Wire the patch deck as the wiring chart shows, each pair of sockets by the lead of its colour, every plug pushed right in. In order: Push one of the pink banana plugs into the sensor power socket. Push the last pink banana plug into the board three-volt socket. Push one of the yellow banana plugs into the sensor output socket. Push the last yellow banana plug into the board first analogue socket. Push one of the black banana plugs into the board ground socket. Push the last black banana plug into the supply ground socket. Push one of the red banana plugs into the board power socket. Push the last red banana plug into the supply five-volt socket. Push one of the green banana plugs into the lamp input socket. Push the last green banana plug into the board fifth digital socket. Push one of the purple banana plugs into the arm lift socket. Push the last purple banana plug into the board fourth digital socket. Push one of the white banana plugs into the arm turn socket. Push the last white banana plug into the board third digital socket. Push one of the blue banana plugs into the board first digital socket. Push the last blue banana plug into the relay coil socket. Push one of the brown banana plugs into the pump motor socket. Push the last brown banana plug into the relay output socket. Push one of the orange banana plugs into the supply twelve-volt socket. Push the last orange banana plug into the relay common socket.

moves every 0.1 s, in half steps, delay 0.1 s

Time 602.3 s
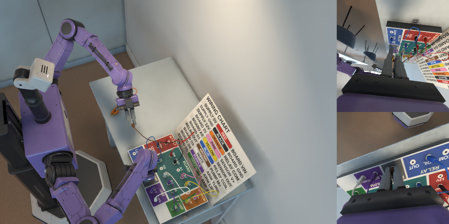C558 R494849378499600500472500596011e446797309 L477815429522571433595500532010e405765524

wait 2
R498512501
R496504500500500500500
hold
R496502502
hold
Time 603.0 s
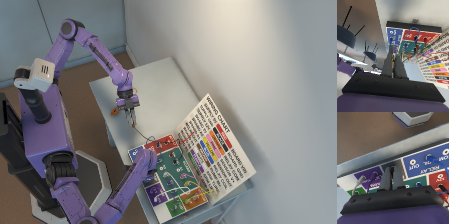C558 R494849378500600499472501596011e446797308 L477816429522571433595500532010e405765524

R496502502
hold
hold
R500500500500500500500
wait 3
R500500500500500500514
R500500500500500500512
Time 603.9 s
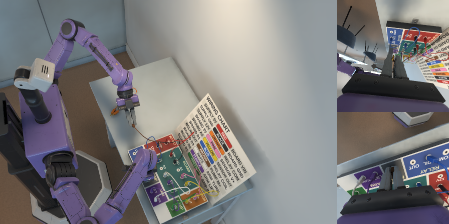C558 R494849378500600499472501596011e446797308 L477816429522571433595500532010e405765524

hold
hold
R498494501
R498480501
R496456502
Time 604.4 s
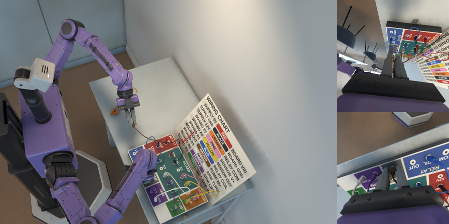C558 R493848378500600499472501596023e446797308 L477816429522571433595500532010e405765523

R496418502
R498386501501502502500
R499362503504510503500e494448516
R497352504510522506500e495452518
R495346509519540508500e497460517
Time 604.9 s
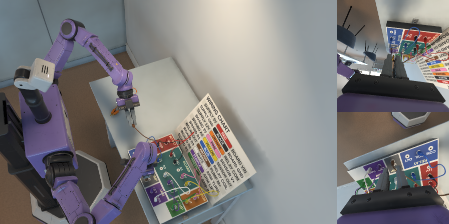C558 R493830378500600500474499597023e445791310 L477816429522571433595500532010e405765523

R493344519527558514500e498460519
R487348537532572520500e500456524
R479366559535580528500e505458529
R471398584536584534500e506466526
R466432602534584539500e508476521
